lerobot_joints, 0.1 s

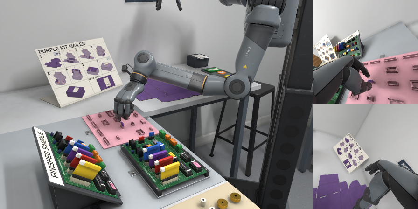R joints 49 74 -17 116 -110 93 -136, 508 -196 1239, 0 0 -100, 100 0 0, 96, tips 17 -13 122, 29 106 123, 6 107 125, -18 107 121. L joints 6 13 -3 94 -27 -90 82, 524 414 900, 8 6 -100, -20 -98 -8, 4, tips 17 -32 124, 25 -61 125, 6 -44 75, -13 -41 66. Torso joints 754. Base. Camera 159 1225 1342, 26 -88 -41, -96 -28 0
{"right_j1.pos": 49.5, "right_j2.pos": 74.0, "right_j3.pos": -17.5, "right_j4.pos": 116.2, "right_j5.pos": -109.6, "right_j6.pos": 93.2, "right_j7.pos": -136.3, "right_grip.pos": 100, "right_thumb_x.pos": 16.8, "right_thumb_y.pos": -12.7, "right_thumb_z.pos": 121.9, "right_index_x.pos": 29.1, "right_index_y.pos": 106.0, "right_index_z.pos": 123.5, "right_middle_x.pos": 5.6, "right_middle_y.pos": 107.0, "right_middle_z.pos": 124.6, "right_ring_x.pos": -18.0, "right_ring_y.pos": 106.8, "right_ring_z.pos": 121.1, "left_j1.pos": 6.3, "left_j2.pos": 12.9, "left_j3.pos": -3.3, "left_j4.pos": 93.8, "left_j5.pos": -27.4, "left_j6.pos": -90.4, "left_j7.pos": 82.2, "left_grip.pos": 4, "left_thumb_x.pos": 16.8, "left_thumb_y.pos": -32.0, "left_thumb_z.pos": 123.8, "left_index_x.pos": 24.7, "left_index_y.pos": -60.5, "left_index_z.pos": 124.5, "left_middle_x.pos": 5.6, "left_middle_y.pos": -43.6, "left_middle_z.pos": 75.0, "left_ring_x.pos": -13.1, "left_ring_y.pos": -40.6, "left_ring_z.pos": 66.3, "t1.pos": 754.0, "forward.pos": 0.0, "left.pos": 0.0, "turn_left.pos": 0.0}

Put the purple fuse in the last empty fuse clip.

{"right_j1.pos": 49.6, "right_j2.pos": 73.9, "right_j3.pos": -17.5, "right_j4.pos": 116.3, "right_j5.pos": -109.6, "right_j6.pos": 93.2, "right_j7.pos": -136.2, "right_grip.pos": 100, "right_thumb_x.pos": 16.8, "right_thumb_y.pos": -12.7, "right_thumb_z.pos": 121.9, "right_index_x.pos": 29.1, "right_index_y.pos": 105.9, "right_index_z.pos": 123.5, "right_middle_x.pos": 5.6, "right_middle_y.pos": 107.0, "right_middle_z.pos": 124.6, "right_ring_x.pos": -18.0, "right_ring_y.pos": 106.8, "right_ring_z.pos": 121.1, "left_j1.pos": 6.2, "left_j2.pos": 13.0, "left_j3.pos": -3.2, "left_j4.pos": 92.2, "left_j5.pos": -27.4, "left_j6.pos": -89.0, "left_j7.pos": 83.0, "left_grip.pos": 4, "left_thumb_x.pos": 16.7, "left_thumb_y.pos": -32.2, "left_thumb_z.pos": 123.8, "left_index_x.pos": 24.7, "left_index_y.pos": -61.0, "left_index_z.pos": 124.7, "left_middle_x.pos": 5.6, "left_middle_y.pos": -43.4, "left_middle_z.pos": 74.3, "left_ring_x.pos": -13.3, "left_ring_y.pos": -40.6, "left_ring_z.pos": 66.4, "t1.pos": 753.9, "forward.pos": 0.0, "left.pos": 0.0, "turn_left.pos": 0.0}
